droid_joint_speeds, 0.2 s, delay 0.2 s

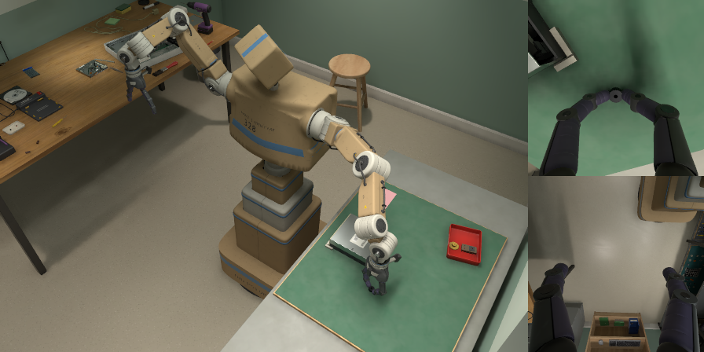R joints -3 146 9 97 -78 55 21, 309 -468 268, 0 0 -100, 0 100 0, 126, tips 0 -74 146, 0 74 147. L joints -56 127 15 52 -59 44 -25, 370 653 30, 0 0 -100, 41 91 0, 14, tips 0 15 145, 0 -15 146. Torso joints 392. Base. Camera 1236 888 1386, -56 -44 -70, -60 80 -2

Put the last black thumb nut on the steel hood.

[0.00, 0.00, 0.00, 0.00, 0.00, 0.00, 0.00, 0.00, 0.000, 0.000, 0.000, 0.000, 0.000, 0.000, 0.38, 0.20, -0.31, -0.08, -0.31, 0.30, -0.15, 1.00, 0.000, 0.000, 0.000, 0.000, 0.000, 0.000, 0.000, 0.000, 0.000, 0.00]
